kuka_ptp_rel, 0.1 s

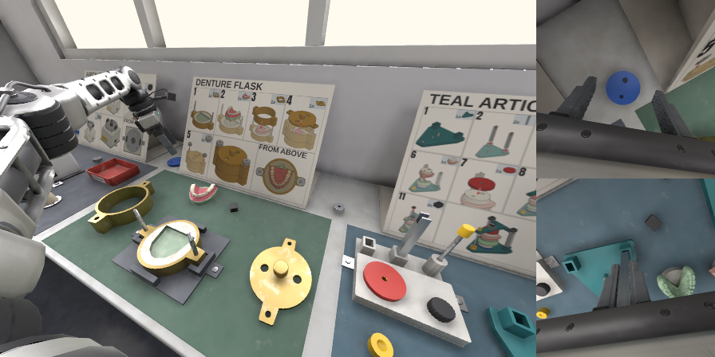R joints 144 78 -125 121 108 -100 50, 330 -337 96, 0 0 -100, -15 -99 0, 12. L joints 108 57 -112 32 118 -88 -69, 516 565 66, 23 -21 -95, -67 -74 0, 76. Torso joints 237. Base. Camera 121 36 328, 75 33 -57, 40 -91 0

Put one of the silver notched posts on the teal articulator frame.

R: PTP_REL {A1 -0.29, A2 0.10, A3 -0.11, A4 0.24, A5 -0.28, A6 0.32, A7 0.10}
R: GRIP(0.0)
L: PTP_REL {A1 -0.03, A2 -0.03, A3 0.01, A4 -0.07, A5 0.02, A6 -0.01, A7 -0.03}
